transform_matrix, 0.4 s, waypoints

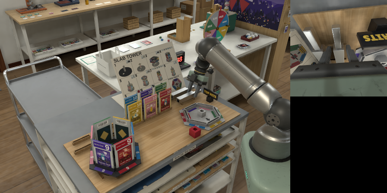R 345 -506 897, 26 27 -93, -71 70 0, 43. Base. Camera 389 890 1741, 14 -84 -53, -99 -15 -2
matrix: -0.650 -0.714 0.259 0.345 -0.663 0.700 0.265 -0.506 -0.371 0.001 -0.929 0.897; gripper: 0.043
base: 0.000 0.000 0.000

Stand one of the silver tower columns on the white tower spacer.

matrix: -0.650 -0.714 0.259 0.345 -0.663 0.700 0.264 -0.505 -0.370 0.000 -0.929 0.895; gripper: 0.003
